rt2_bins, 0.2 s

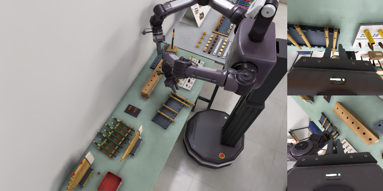R 555 -94 1049, -25 56 -79, 36 -70 -61, 10. L 398 33 852, -41 16 -90, -36 -93 0, 22. Base. Camera 331 986 2220, 17 -52 -84, -96 -27 -3

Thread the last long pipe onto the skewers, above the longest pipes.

0 128 128 128 128 128 128 254 128 128 124 128 128 128 203 128 128 128
